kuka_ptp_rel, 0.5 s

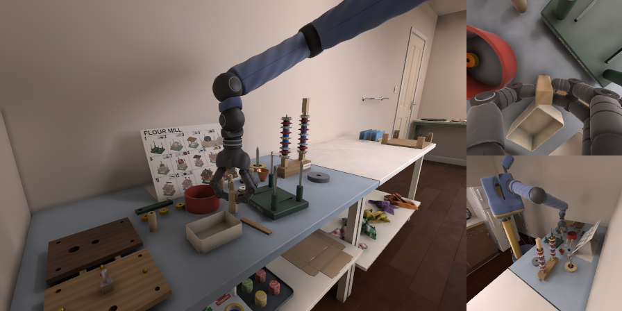R joints 38 85 -66 112 -65 -14 -38, 481 -621 56, 0 1 -100, -87 48 1, 22, tips 0 -23 159, 15 21 161, -15 21 161. Torso joints 798. Base. Camera 608 9 376, -19 -95 -25, -98 20 -1

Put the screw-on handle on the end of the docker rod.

GRIP(6.8)
SET_thumb({thumb_x 0.0, thumb_y 4.0, thumb_z -2.7})
SET_index({index_x 0.0, index_y -4.2, index_z -2.5})
SET_middle({middle_x 0.0, middle_y -3.7, middle_z -2.5})
